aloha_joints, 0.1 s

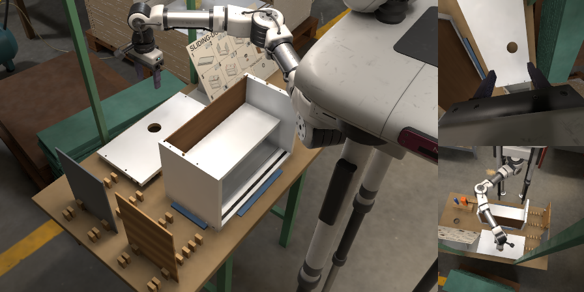R joints 39 97 -90 78 -83 91 -51, 843 -1 266, 1 0 -100, 100 0 1, 67. Torso joints 671. Base. Camera -20 718 1114, 43 -54 -72, -78 -63 1
[0.686, 1.701, -1.577, 1.361, -1.448, 1.586, -0.894, 0.61, 0.671, 0.000, 0.000, 0.000]

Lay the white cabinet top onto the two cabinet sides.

[0.607, 1.636, -1.629, 1.217, -1.496, 1.531, -0.962, 0.61, 0.671, 0.000, 0.000, 0.000]
